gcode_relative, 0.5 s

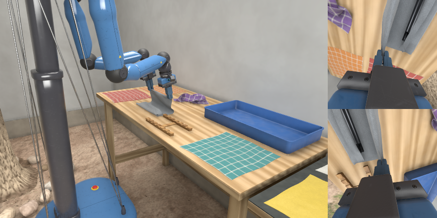R 489 -105 99, 22 0 -98, 98 0 22, 2. L 489 115 100, 23 1 -97, -97 0 -23, 7. Base. Camera -265 -1200 478, 52 79 -32, 84 -54 1

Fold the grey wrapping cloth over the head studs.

T1 G91 G1 X-52.3 Y-0.2 Z-2.1 A0.0 B-4.9 C0.0 S0.0
T2 G91 G1 X-52.2 Y-0.3 Z-2.6 A0.2 B-4.6 C0.0 S5.9
